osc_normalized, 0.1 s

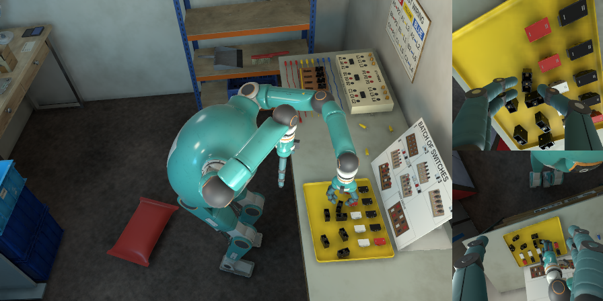R 320 -190 1153, 0 0 -100, 0 100 0, 126, tips 0 -75 146, 12 74 147, -12 74 147. L 522 -104 882, 0 0 -100, 99 -16 0, 32, tips 0 25 145, 12 -24 146, -12 -24 146. Base. Camera 484 -1022 2188, -28 62 -74, 95 28 -12

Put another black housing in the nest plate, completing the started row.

[0.000, 0.000, 0.000, 0.000, 0.000, 0.000, -1.00, 0.000, 0.000, 0.000, 0.000, 0.000, 0.000, 0.000, 0.000, 0.000, -0.004, -0.001, -0.031, 0.000, 0.000, 0.000, 0.50, 0.000, 0.000, 0.000, 0.000, 0.000, 0.000, 0.000, 0.000, 0.000, 0.000, 0.000, 0.000]
